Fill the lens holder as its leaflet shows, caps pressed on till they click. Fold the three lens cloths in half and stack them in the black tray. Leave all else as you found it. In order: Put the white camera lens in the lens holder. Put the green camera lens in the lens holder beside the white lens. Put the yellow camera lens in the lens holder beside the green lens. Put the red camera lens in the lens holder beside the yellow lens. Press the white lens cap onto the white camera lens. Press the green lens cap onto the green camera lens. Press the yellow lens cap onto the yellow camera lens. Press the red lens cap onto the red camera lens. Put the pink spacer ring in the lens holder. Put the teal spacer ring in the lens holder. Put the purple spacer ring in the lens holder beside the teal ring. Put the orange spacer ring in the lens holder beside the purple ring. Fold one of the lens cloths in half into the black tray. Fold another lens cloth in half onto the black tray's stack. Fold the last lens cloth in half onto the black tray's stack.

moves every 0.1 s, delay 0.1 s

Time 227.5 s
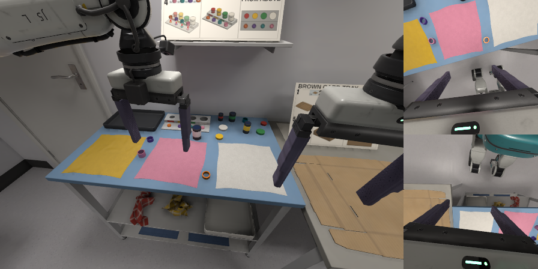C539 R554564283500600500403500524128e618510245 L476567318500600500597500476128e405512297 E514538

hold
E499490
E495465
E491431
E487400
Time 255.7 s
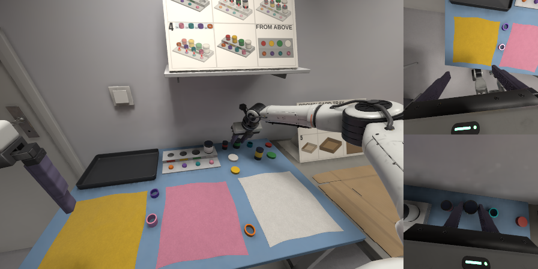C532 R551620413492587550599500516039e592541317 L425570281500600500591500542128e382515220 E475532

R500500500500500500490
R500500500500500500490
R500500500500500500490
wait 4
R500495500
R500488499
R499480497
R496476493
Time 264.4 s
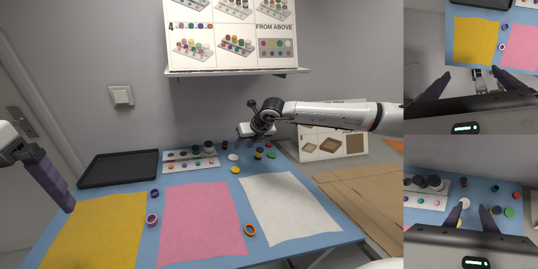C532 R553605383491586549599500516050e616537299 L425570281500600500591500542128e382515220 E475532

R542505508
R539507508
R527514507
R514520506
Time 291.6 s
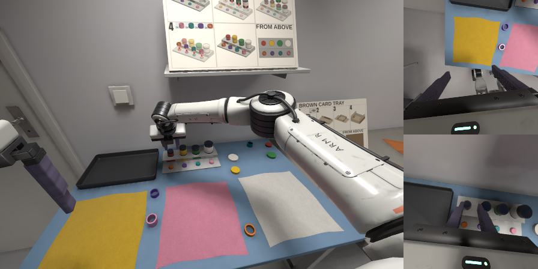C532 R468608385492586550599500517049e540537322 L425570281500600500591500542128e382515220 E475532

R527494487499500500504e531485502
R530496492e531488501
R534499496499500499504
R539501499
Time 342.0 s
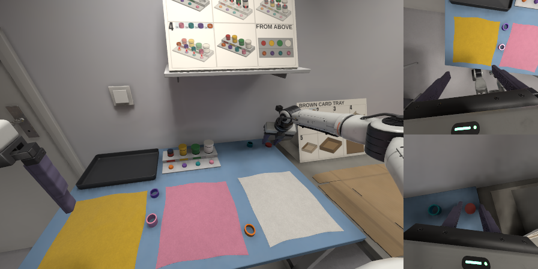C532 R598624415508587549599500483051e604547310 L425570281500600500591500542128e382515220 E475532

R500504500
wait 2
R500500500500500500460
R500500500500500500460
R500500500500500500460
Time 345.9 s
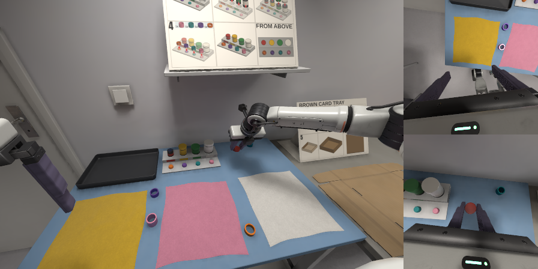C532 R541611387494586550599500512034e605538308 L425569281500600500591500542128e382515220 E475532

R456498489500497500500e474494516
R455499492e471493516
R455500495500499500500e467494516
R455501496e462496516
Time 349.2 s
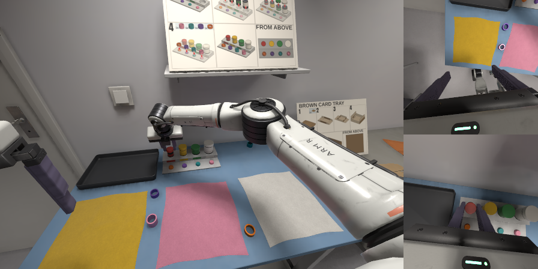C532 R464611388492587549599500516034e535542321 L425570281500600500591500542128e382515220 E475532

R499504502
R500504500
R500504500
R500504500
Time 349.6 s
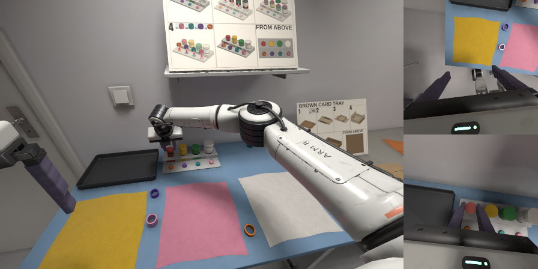C532 R464613389492587549599500517034e534542320 L425570281500600500591500542128e382515220 E475532

hold
hold
hold
R501501500
R501502500
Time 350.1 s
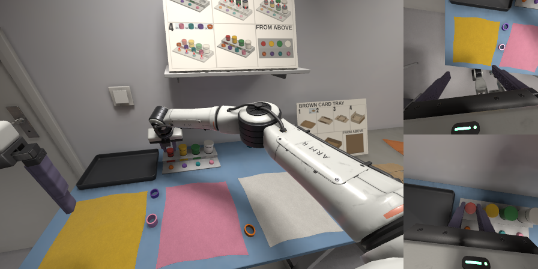C532 R464614389492587549599500516034e534543320 L425570281500600500591500542128e382515220 E475532

R500503500
hold
R500502500
R500502500
hold
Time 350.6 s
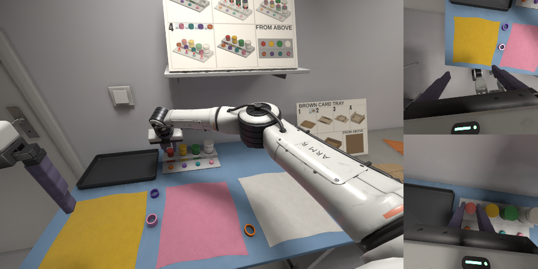C532 R464614389492586550599500516034e534543321 L425570281500600500591500542128e382515220 E475532

hold
R500503500
R500505500
R500506500
R500508500
R500509500
R500510500
R500511500
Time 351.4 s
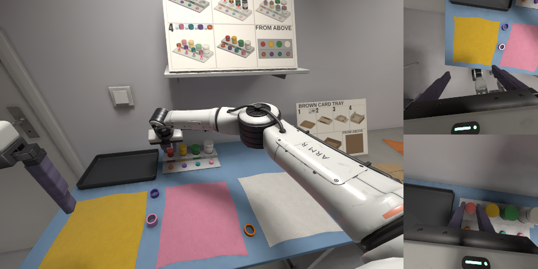C532 R464615389492586550599500516034e534544321 L425570281500600500591500542128e382515221 E475532

hold
R500512499
hold
hold
hold
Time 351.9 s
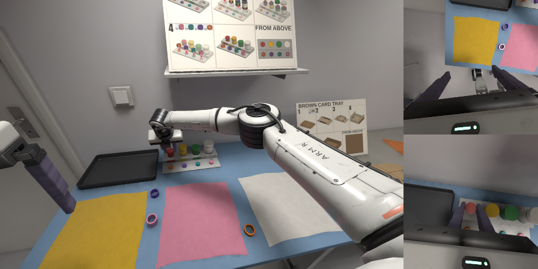C532 R463615389492586551599500516034e534544321 L425570281500600500591500542128e382515221 E475532

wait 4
R500507500
R500503499
R500500499
R500497499
R500496500
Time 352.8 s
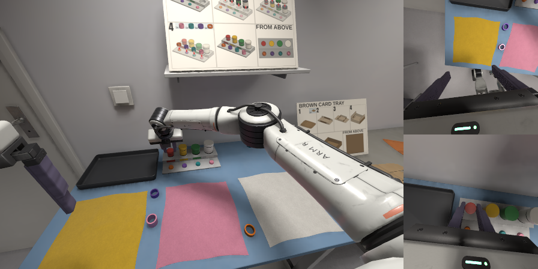C532 R464615389492587549599500517034e534543320 L425570281500600500591500542128e382515220 E475532

R500495501
hold
hold
hold
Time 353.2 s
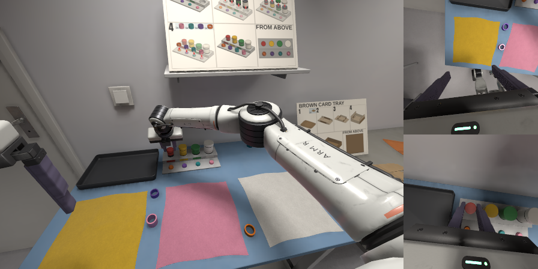C532 R464613389492587549599500516034e534543320 L425570281500600500591500542128e382515220 E475532

R500502500
R500504500
R500505500
R500504500
hold
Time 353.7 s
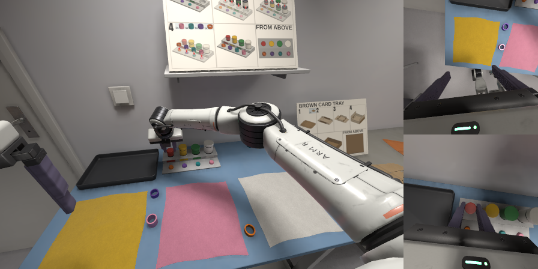C532 R464615389492587549599500516034e534543320 L425570281500600500591500542128e382515220 E475532

hold
R500501500500500500511
hold
hold
hold
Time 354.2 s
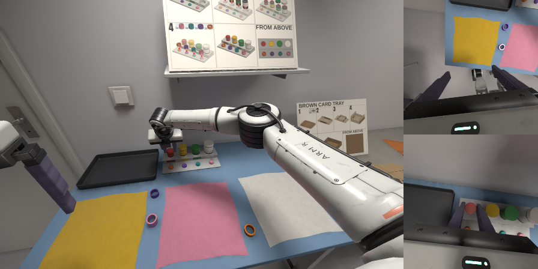C532 R464615389492586550599500516044e534544320 L425570281500600500591500542128e382515220 E475532

hold
R500497500
R500493500
R500489500
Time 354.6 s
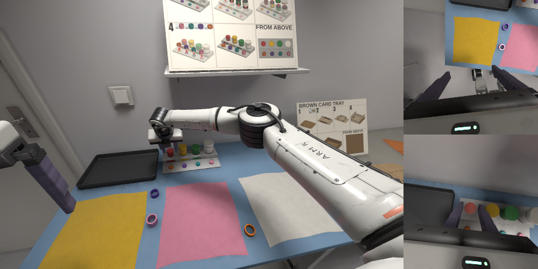C532 R464614389492587549599500516045e534543320 L425570281500600500591500542128e382515220 E475532

R500488500
R500491500
R500494500
R500497500
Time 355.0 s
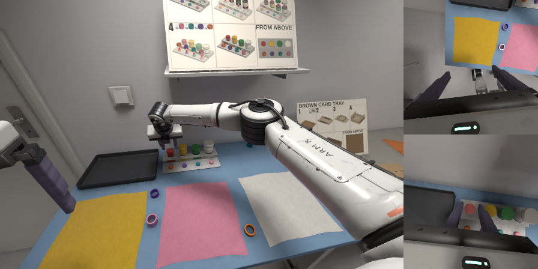C532 R464610389492587549599500516045e535541320 L425570281500600500591500542128e382515220 E475532

hold
hold
R500499496
R500498489500499500503
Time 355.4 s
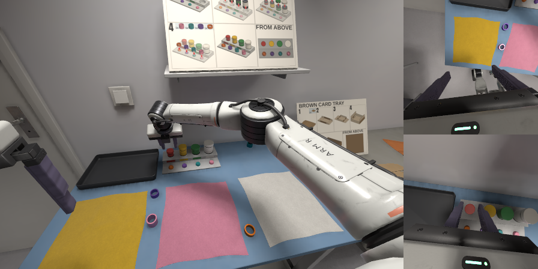C532 R464609389492587549599500516045e535541320 L425570281500600500591500542128e382515220 E475532

R499496480500498500500
R499495471500497500505
R499495463500496500500
R499497457499495500500
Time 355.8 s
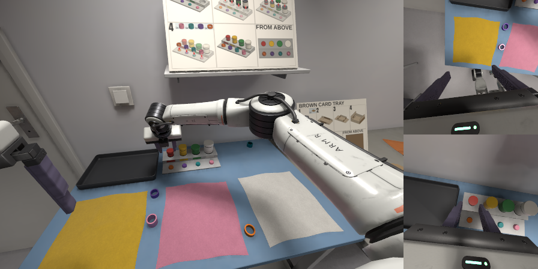C532 R463607376489586549598500521050e542537322 L425570281500600500591500542128e382515220 E475532

R499501454499494500500e512489501
R499504453500493500500
R499506452499493499500
R499507452499493499500
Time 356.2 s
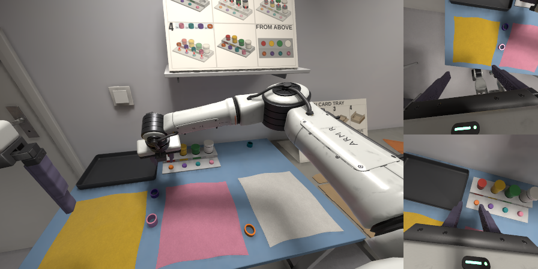C532 R463608358485586549596500529050e546533322 L425570281500600500591500542128e382515220 E475532

R499507453499492500500
R500507453499492500500
R500506453499493499500e497496499
R499506454500493499500e492496498
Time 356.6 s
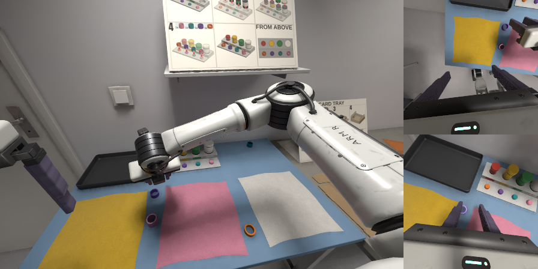C532 R462611335479586546591500541050e546532322 L425570281500600500591500542128e382515220 E475532

R499506457500493500500e492497498
R499506461499493500500
R499505467499494499500
R499505473500496500500
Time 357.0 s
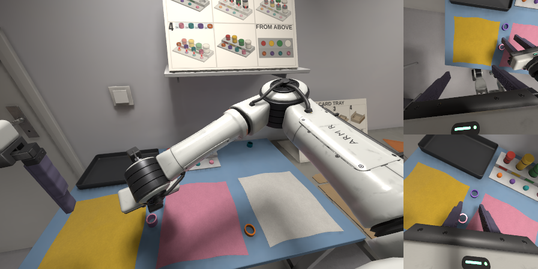C532 R462613318475586543586500550050e542531321 L425570281500600500591500542128e382515220 E475532

R499506480500497500500
R500508487
R500511493499499500500
R500514497499499500500
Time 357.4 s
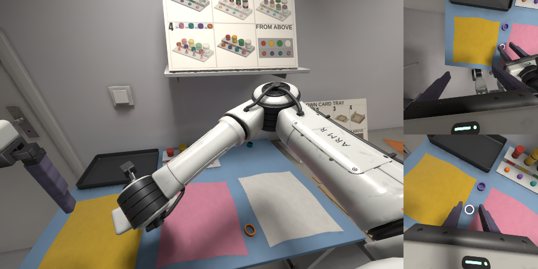C532 R462616311473586543585500553050e540533321 L425570281500600500591500542128e382515220 E475532

R501515499
R500515500
R500512500
R500508500
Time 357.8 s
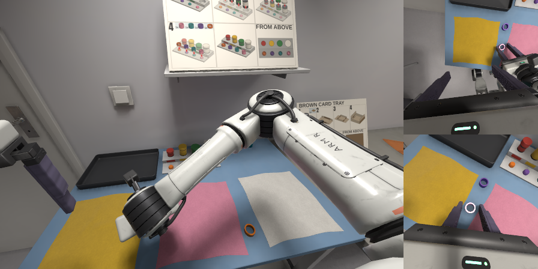C532 R462623311473587542585500553050e539537321 L425570281500600500591500542128e382515220 E475532

hold
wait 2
R500500500500500500460
R500500500500500500460
R500500500500500500460
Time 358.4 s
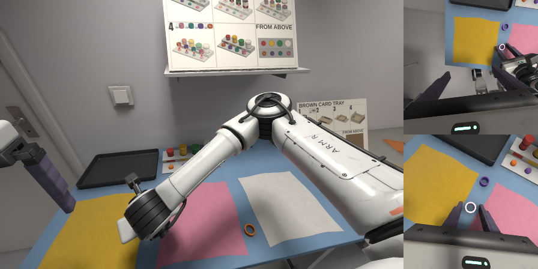C532 R462624311473587542585500553050e539538321 L425570281500600500591500542128e382515220 E475532

hold
R500500500500500500467
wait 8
R500496500
R500491500e499491498
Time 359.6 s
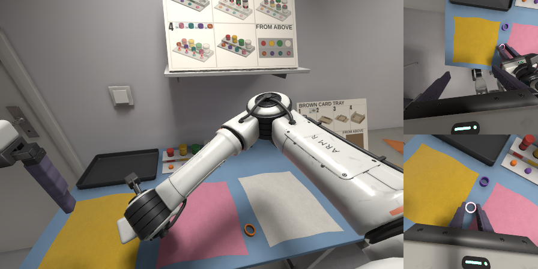C532 R462624311473587542585500553031e539538321 L425570281500600500591500542128e382515220 E475532

R500486501
R501485501
R504488504500501500500
R507492508500502500500
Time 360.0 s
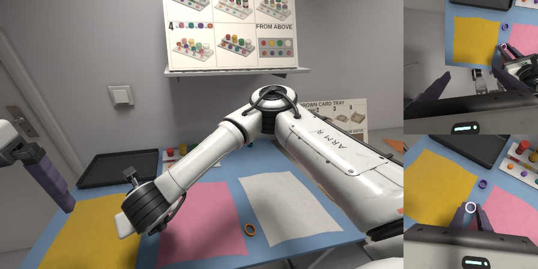C532 R462617312473587542585500553031e541533321 L425570281500600500591500542128e382515220 E475532

R511496513500503500500
R516499518500503500500
R523501525500504500500
R527501530500506500500e530497503
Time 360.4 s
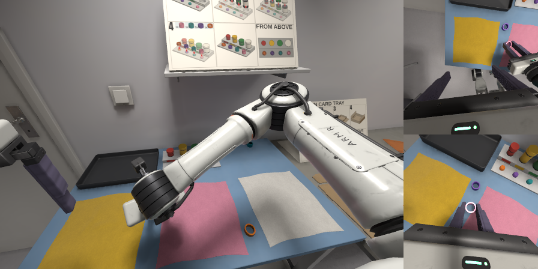C532 R468616318475587543587500550031e550533323 L425570281500600500591500542128e382515220 E475532

R529501533501507500500
R530501534501507499500
R531502534500507499500
R531501534500507500500
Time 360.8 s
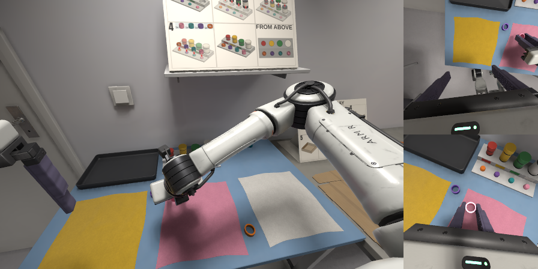C532 R481617333480587546591500541031e564533323 L425570281500600500591500542128e382515220 E475532

R531501534500506500500e531499496
R531501534500506500500
R530501534500507500500
R530501534501507500500
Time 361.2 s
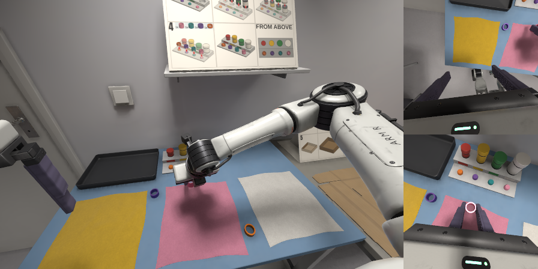C532 R493617346483587547594500533031e575533322 L425570281500600500591500542128e382515220 E475532

R530501533501506499500
R529501532500506500500e519500494
R525501529500506500500
R521500524501505500500
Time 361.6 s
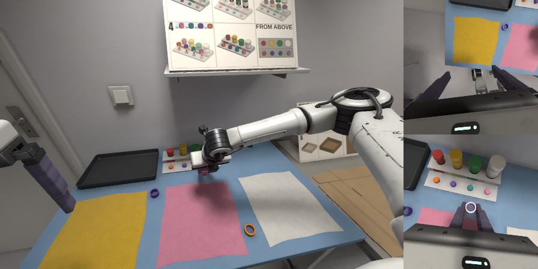C532 R506618360488587548597500523031e585535319 L425570281500600500591500542128e382515220 E475532

R517501518500504500500
R513500514500503500500
R509500511
R506500507
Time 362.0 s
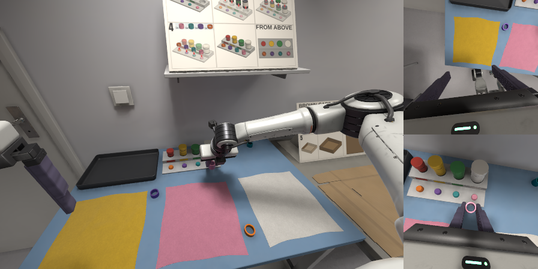C532 R514618369491587549598500517031e589536318 L425570281500600500591500542128e382515220 E475532

R503500503500501500500
hold
hold
hold
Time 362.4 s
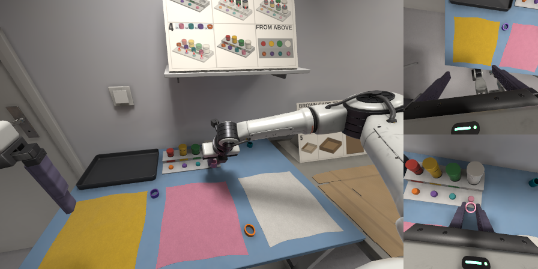C532 R516618371492587549599500516031e590536317 L425570281500600500591500542128e382515220 E475532

hold
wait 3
R499500504
R499500508
R498500513
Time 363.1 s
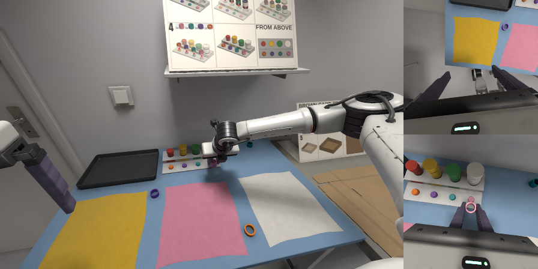C532 R515618372492587549599500516031e589536318 L425570281500600500591500542128e382515220 E475532

R497500516
R497501515
R498501511
R499502507
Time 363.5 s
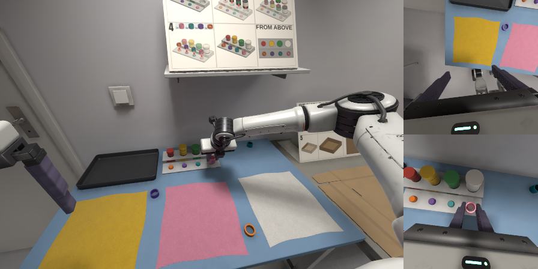C532 R514619378492587549599500516031e587537319 L425570281500600500591500542128e382515220 E475532

R499504503e496498501
R499505501
R500504500
R501505500
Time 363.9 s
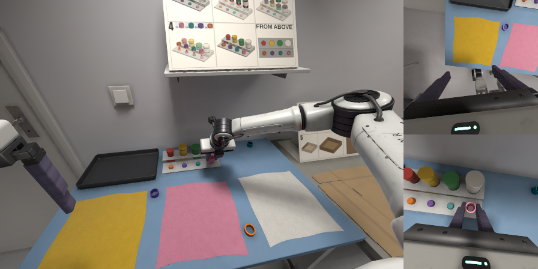C532 R514620379492587549599500516031e585536319 L425570281500600500591500542128e382515220 E475532

R501506500
R500505500
R499504500
hold
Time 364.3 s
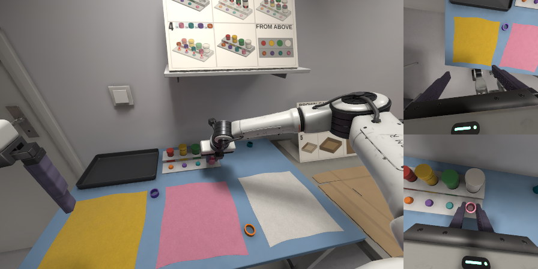C532 R514622379492587549599500516031e585537320 L425570281500600500591500542128e382515220 E475532

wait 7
R500504500
R500505500
R500507499
R500508499
R500510499
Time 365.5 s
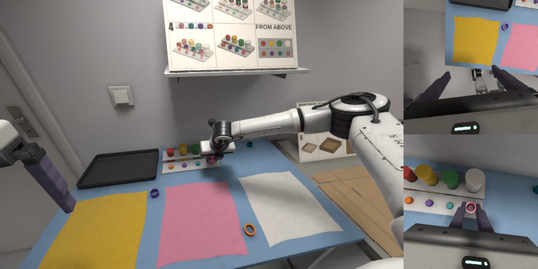C532 R514622380492586550599500516031e585537320 L425570281500600500591500542128e382515220 E475532

R500511499
R500512499
hold
hold
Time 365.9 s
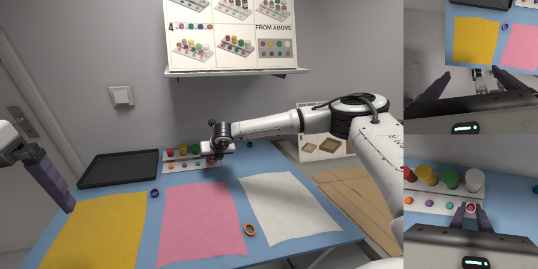C532 R514622380492586551599500516031e585538320 L425570281500600500591500542128e382515221 E475532

hold
R500512499
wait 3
R500507499
R500502499
R500499499
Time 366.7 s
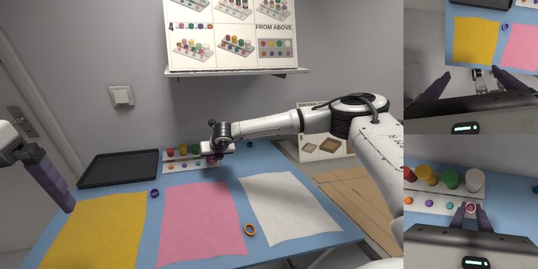C532 R514622380492586550599500516031e585538320 L425570281500600500591500542128e382515220 E475532

R500497499
hold
R500498500
hold
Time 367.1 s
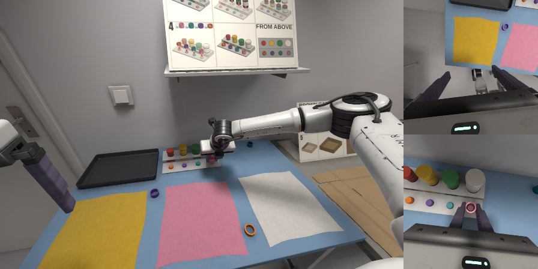C532 R514621379492587549599500516031e585537319 L425570281500600500591500542128e382515220 E475532

hold
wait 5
R500502500
R500504500
hold
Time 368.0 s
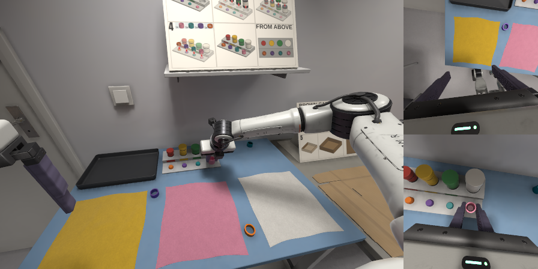C532 R514622379492587549599500516031e585537319 L425570281500600500591500542128e382515220 E475532

hold
R500501500
hold
hold
hold
R500501500500500500512
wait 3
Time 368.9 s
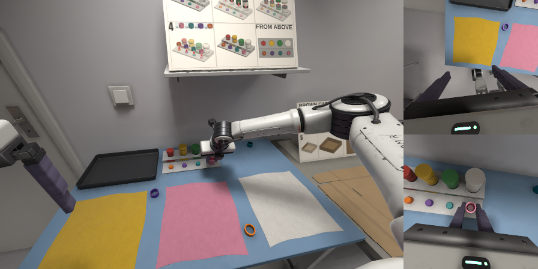C532 R514622379492586550599500516042e585538319 L425570281500600500591500542128e382515220 E475532

hold
hold
R500498500
R500494500
R500489500
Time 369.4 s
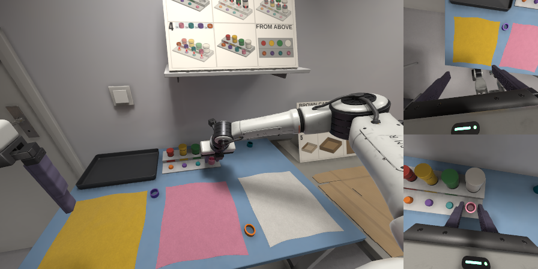C532 R514622379492587549599500516043e585537319 L425570281500600500591500542128e382515220 E475532

R500485500
R500485500
R500490500
R500495501
